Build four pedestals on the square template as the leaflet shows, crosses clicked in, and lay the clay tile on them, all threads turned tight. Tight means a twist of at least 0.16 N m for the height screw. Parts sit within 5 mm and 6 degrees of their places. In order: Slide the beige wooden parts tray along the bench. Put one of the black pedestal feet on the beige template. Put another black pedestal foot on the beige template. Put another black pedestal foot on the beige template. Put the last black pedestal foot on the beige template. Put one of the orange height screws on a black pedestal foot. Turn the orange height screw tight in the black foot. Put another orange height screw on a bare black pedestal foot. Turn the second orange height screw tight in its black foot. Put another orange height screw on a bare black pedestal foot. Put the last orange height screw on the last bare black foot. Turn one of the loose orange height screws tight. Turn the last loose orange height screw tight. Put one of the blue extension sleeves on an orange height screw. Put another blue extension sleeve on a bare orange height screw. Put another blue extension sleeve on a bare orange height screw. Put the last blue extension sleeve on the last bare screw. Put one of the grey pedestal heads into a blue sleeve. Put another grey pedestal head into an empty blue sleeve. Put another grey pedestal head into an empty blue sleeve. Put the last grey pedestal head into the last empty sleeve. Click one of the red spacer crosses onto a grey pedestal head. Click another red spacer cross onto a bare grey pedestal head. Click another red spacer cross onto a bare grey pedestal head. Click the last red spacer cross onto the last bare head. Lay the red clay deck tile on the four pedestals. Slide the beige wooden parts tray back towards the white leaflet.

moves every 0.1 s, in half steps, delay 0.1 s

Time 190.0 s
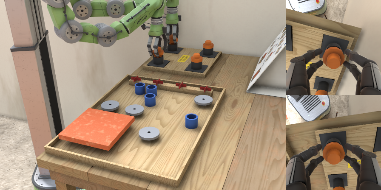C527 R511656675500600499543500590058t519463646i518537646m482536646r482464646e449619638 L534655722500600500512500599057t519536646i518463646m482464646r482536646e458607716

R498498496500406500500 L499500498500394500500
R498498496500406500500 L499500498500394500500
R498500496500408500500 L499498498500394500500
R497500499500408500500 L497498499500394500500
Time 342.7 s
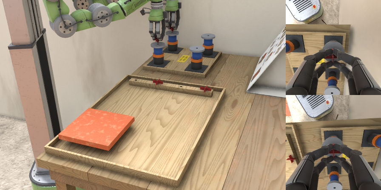C527 R512637676500600500543500590000t519494646i518507646m482506646r482493646e445597643 L534638722500600500543500590000t519505646i518492646m482493646r482507646e458591721

R496516495
R498518496 L497506499
R499516498 L497512499
R497510499 L497516499
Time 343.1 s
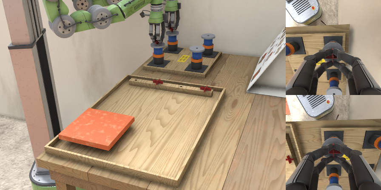C527 R511640675500600500542500591000t519494646i518507646m482506646r482493646e444599643 L534639723500600500547500588000t519505646i518492646m482493646r482507646e458592721

L497512499
L497506499
L497502499
hold
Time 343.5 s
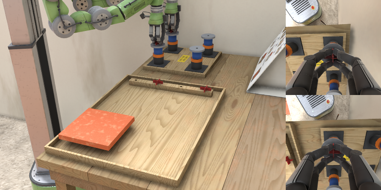C527 R511642675500600500542500591000t519494646i518507646m482506646r482493646e444600643 L533641723500600500547500588000t519505646i518492646m482493646r482507646e458594721

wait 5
Rt500519489i500473483m500474484r500526484 Lt501481489i499528484m499526485r499475485
Rt500532477i500457464m500458465r500543465 Lt501468476i499544464m499542466r499458466
Rt500540466i500449446m500450447r500550448 Lt500460465i499551447m499550449r499450449
R499502498m500450448 L497502499
R500512500 L497510499i499551447
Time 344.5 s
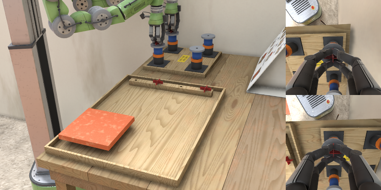C527 R511642675500600500542500591000t519495645i518506645m482505645r482494645e444600643 L533642723499600500547500588000t519503645i518493645m482494645r482505645e458594721

R497522499t500538468r500549450 L497522499t500462467
R497532499i500449448 L497532499
R499542498 L499540498t499462467i500551449m500549449r500451449
R499546498 L499544498
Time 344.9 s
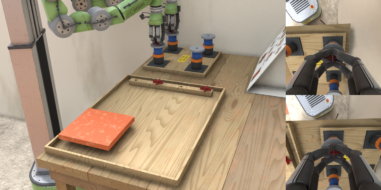C527 R511642675502600501542499591000t519496645i518506645m482505645r482495644e444601643 L533642723501600500547499588000t519503645i518492645m482495644r482505645e458594721

R500546500 L497546499
R500548500
R500544500 L499544498
R499532498 L500530500
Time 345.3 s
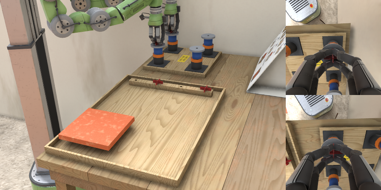C527 R511643675503600501542498591000t519496644i518507645m482505644r482495644e445602643 L533642722502600501547499588000t519503644i518493644m482495644r482505645e458595721

R500516500 L500516500
R500504500 L500502500
R497492499 L497492499
R497488499 L497488499
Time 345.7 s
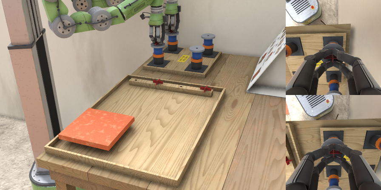C527 R512642675500600501542499591000t519496644i518506645m482505645r482495644e445601643 L534642723499600500547500588000t519503644i518493645m482495644r482505645e458594721

R496488500 L496486500499500498500
R493490499 L495488498
hold
hold
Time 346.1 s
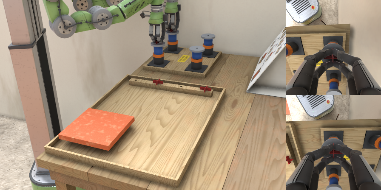C527 R511641675500600500542500591000t519496644i518506645m482505645r482495644e444600643 L534640723500600500547500588000t519503644i518493645m482495644r482505645e458593721

hold
hold
hold
hold
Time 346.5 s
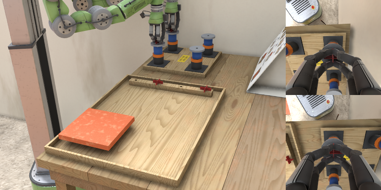C527 R512641675500600500542500591000t519496644i518506645m482505645r482495644e444600643 L534640722500600500547500588000t519503644i518493645m482495644r482505645e458593721

R497506499500498500500 L496506500
R500512500 L497512499
R500510500500498500500 L498510501
Rt500530478i500457465m500457465r500542466e497494499 Lt500469478i500543466m500542466r500458465
Rt500511494i500482491m500483491r500517491 Lt500488494i500518491m500517491r500483491
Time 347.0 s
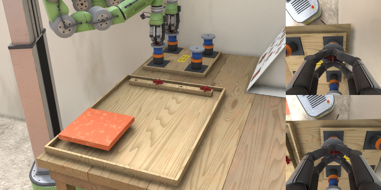C527 R512642676500600500541500591000t519496644i518506645m482505645r482495644e445600643 L534642723500600500547500588000t519503644i518493645m482495644r482505645e458594721

R497498499t500499500i500500501m500500501r500500501 Lt500501500i500501500m500500501r500500501
Rt500499500i500501500m500501500r500499500 L497500499t500501500i500499500m500499500r500501500
Rt500499499i500502499m500501499r500499499 Lt500501499i500499499m500499499r500501499
Rt500499499i500502499m500501499r500499499 Lt500501499i500499499m500499499r500501499
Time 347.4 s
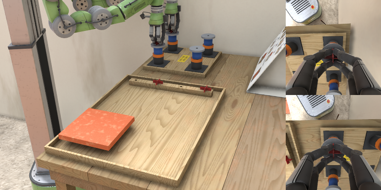C527 R512642675500600500540500591000t519493645i518508646m482507646r482492646e445600643 L534642723500600500547500588000t519506645i518491646m482492646r482507646e458594721

Rt500495500i500505500m500506500r500495500 L497500499t500506500i500495500m500495500r500505500
R497496499t500492501i500508501m500508501r500492501 L497496499t500510501i500492501m500492501r500509501
R496492497i500506501m500508501r500492501 L497490499i500492501m500492501
R496480497t500496501m500504501r500495501 L497480499i500497501m500495501r500505501
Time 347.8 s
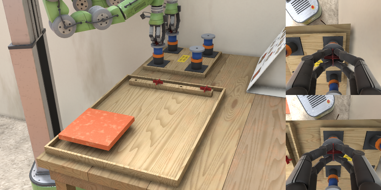C527 R512642676500600500540500591008t519488645i518512646m482512646r482488646e445600643 L534642723500600500547500588008t519511645i518487645m482488645r482511646e458594721

R500468496 L498468496t500502501
R512462483 L497462490500502500500
R525464465 L497464481500504500500
R541476442t500499500 L498478472500506500500
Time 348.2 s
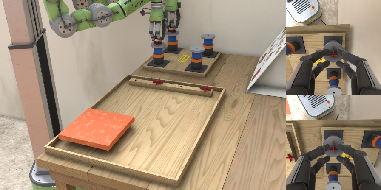C527 R513636674500600500540500592016t519484646i518516646m482516647r482483646e445596643 L534636722500600500548500588017t519517646i518483646m482484646r482516646e458591721

R551490426 L498490463500508500500
R554500411 L497498457500508500500
R557498403 L496498455500508500500
R552498397 L494500456500510500500
